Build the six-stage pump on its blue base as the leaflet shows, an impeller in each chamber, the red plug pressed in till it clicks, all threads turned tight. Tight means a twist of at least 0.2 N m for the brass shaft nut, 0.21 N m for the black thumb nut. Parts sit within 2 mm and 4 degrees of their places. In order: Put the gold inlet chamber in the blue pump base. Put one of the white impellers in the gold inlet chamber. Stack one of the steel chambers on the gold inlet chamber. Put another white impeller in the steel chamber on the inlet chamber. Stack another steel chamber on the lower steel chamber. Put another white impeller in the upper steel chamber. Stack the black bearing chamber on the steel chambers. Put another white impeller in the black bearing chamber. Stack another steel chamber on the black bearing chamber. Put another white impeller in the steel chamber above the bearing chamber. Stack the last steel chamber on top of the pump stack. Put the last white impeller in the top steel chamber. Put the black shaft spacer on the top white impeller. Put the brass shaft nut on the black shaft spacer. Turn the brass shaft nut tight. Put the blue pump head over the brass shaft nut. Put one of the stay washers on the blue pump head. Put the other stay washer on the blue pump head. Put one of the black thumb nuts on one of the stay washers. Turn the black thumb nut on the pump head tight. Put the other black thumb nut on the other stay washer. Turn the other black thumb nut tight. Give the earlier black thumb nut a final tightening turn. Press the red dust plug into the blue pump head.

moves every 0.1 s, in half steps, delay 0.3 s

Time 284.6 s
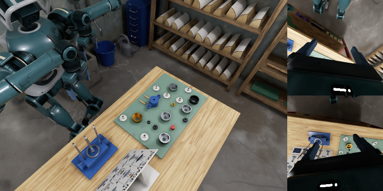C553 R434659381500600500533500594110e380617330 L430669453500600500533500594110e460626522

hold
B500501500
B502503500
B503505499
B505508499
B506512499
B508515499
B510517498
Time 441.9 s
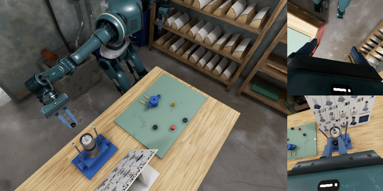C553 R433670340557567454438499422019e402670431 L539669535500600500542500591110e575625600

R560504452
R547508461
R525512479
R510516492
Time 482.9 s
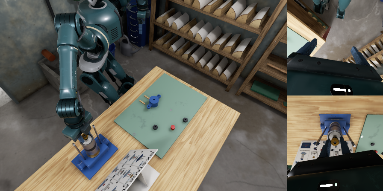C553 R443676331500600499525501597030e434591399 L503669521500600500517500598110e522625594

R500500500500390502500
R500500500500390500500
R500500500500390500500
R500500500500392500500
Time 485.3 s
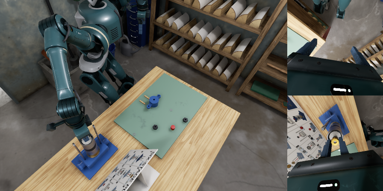C553 R444677331500600499454500589024e424593397 L503669521500600500517500598110e522625594

R500500500500528500500
R500500500500512500500
hold
hold
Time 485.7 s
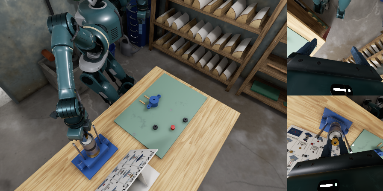C553 R443677331500600499505501600023e431591398 L503669521500600500517500598110e522625594

R500500500500522500500
R500500500500546500500
R500500500500576500500
R500500500500596500500
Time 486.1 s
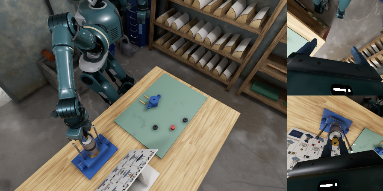C553 R443677331500600499512501599023e432591399 L503668521500600500517500598110e522625594

R500500500500586500500
R500500500500562500500
R500500500500536500500
hold
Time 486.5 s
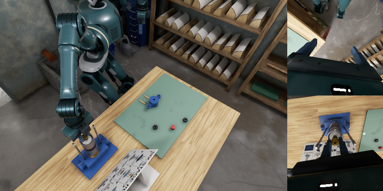C553 R443677331499600499559501581024e438590399 L503669521500600500517500598110e522625594

R500500500500504500500
hold
hold
R500500500500482500510
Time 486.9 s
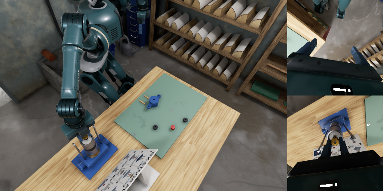C553 R444677331499600499575501566024e442591399 L503668521500600500517500598110e522625594

R500500500500458500506
R500500500500428500500
R500500500500410500500
R500500500500420500500
R500500500500448500484
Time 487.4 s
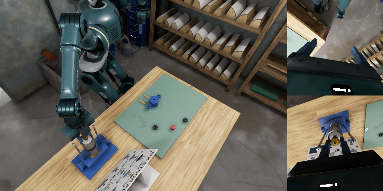C553 R443677331499600499552501585030e438591399 L503669521500600500517500598110e522625594

R500500500500492500500
R500500500500536500500
R500500500500578500500
R500500500500600500500
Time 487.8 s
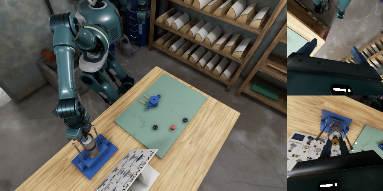C553 R443677331500600499515501599025e433591399 L503669521500600500517500598110e522625594

R500500500500590500500
R500500500500568500500
R500500500500538500500
hold
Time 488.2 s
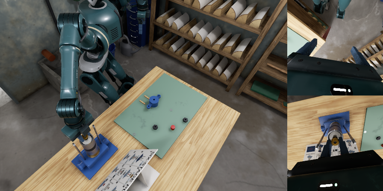C553 R443677331500600499570501572025e442591399 L503669521500600500517500598110e522625594

hold
R500500500500500500510
R500500500500500500506
hold
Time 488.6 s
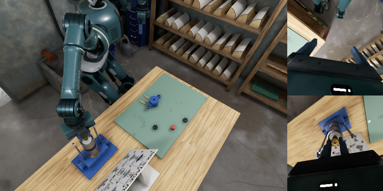C553 R444677331500600499580501559024e444591399 L503669521500600500517500598110e522625594

hold
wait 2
R500482500
R502462502
R510442510500488500500e471480522
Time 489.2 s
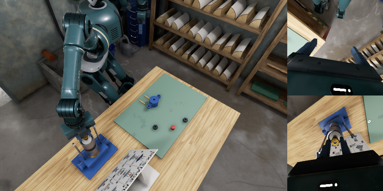C553 R444677331500600499580501559030e444591399 L503669521500600500517500598110e522625594

R522436523502470500500e419476525
R546458549502436500500e386484524
R570486571500402500500e393496519
R586506585500386500500e400520500
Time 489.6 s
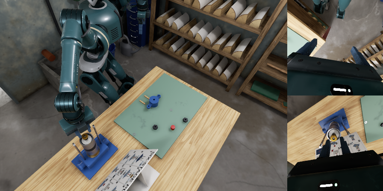C553 R446666333499600500574500567030e436587403 L503669521500600500517500598110e522625594

R587514587500386500540e402550472
R580524583500394500540e419578447
R579532579500400500540e457574443
R579542577500404500534e498554452
